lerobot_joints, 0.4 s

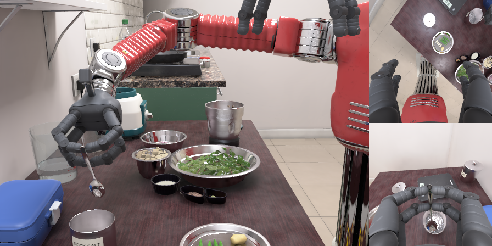R joints 109 56 -117 81 -28 27 -148, 716 -280 190, 60 63 -50, 70 -71 -5, 4, tips 18 -11 130, 18 9 130, -18 9 130, -18 -9 130. L joints 135 4 -101 66 -52 98 -29, 509 -33 399, 0 0 -100, 0 -100 0, 126, tips 18 74 147, 18 -74 147, -18 -74 147, -18 74 147. Torso joints 348. Camera 987 246 406, -66 -70 -26, -72 69 -1
{"right_j1.pos": 109.4, "right_j2.pos": 55.7, "right_j3.pos": -117.2, "right_j4.pos": 81.0, "right_j5.pos": -28.4, "right_j6.pos": 26.7, "right_j7.pos": -148.0, "right_grip.pos": 3, "right_thumb_x.pos": 18.3, "right_thumb_y.pos": -10.6, "right_thumb_z.pos": 130.5, "right_index_x.pos": 18.4, "right_index_y.pos": 9.3, "right_index_z.pos": 129.9, "right_middle_x.pos": -18.4, "right_middle_y.pos": 8.9, "right_middle_z.pos": 130.2, "right_ring_x.pos": -18.4, "right_ring_y.pos": -8.8, "right_ring_z.pos": 130.4, "left_j1.pos": 134.9, "left_j2.pos": 3.8, "left_j3.pos": -101.5, "left_j4.pos": 66.0, "left_j5.pos": -51.8, "left_j6.pos": 98.4, "left_j7.pos": -28.9, "left_grip.pos": 100, "left_thumb_x.pos": 18.4, "left_thumb_y.pos": 74.0, "left_thumb_z.pos": 146.6, "left_index_x.pos": 18.4, "left_index_y.pos": -74.0, "left_index_z.pos": 146.6, "left_middle_x.pos": -18.4, "left_middle_y.pos": -74.0, "left_middle_z.pos": 146.6, "left_ring_x.pos": -18.4, "left_ring_y.pos": 74.1, "left_ring_z.pos": 146.5, "t1.pos": 348.3}

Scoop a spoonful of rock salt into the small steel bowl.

{"right_j1.pos": 108.1, "right_j2.pos": 50.3, "right_j3.pos": -117.6, "right_j4.pos": 78.7, "right_j5.pos": -30.5, "right_j6.pos": 20.1, "right_j7.pos": -146.1, "right_grip.pos": 0, "right_thumb_x.pos": 18.3, "right_thumb_y.pos": -6.5, "right_thumb_z.pos": 128.5, "right_index_x.pos": 18.4, "right_index_y.pos": 0.9, "right_index_z.pos": 124.4, "right_middle_x.pos": -19.4, "right_middle_y.pos": 1.8, "right_middle_z.pos": 125.5, "right_ring_x.pos": -19.4, "right_ring_y.pos": 0.1, "right_ring_z.pos": 124.5, "left_j1.pos": 135.0, "left_j2.pos": 3.8, "left_j3.pos": -101.5, "left_j4.pos": 66.0, "left_j5.pos": -51.7, "left_j6.pos": 98.4, "left_j7.pos": -28.8, "left_grip.pos": 100, "left_thumb_x.pos": 18.4, "left_thumb_y.pos": 74.0, "left_thumb_z.pos": 146.6, "left_index_x.pos": 18.4, "left_index_y.pos": -74.0, "left_index_z.pos": 146.6, "left_middle_x.pos": -18.4, "left_middle_y.pos": -74.0, "left_middle_z.pos": 146.6, "left_ring_x.pos": -18.4, "left_ring_y.pos": 74.1, "left_ring_z.pos": 146.5, "t1.pos": 348.3}
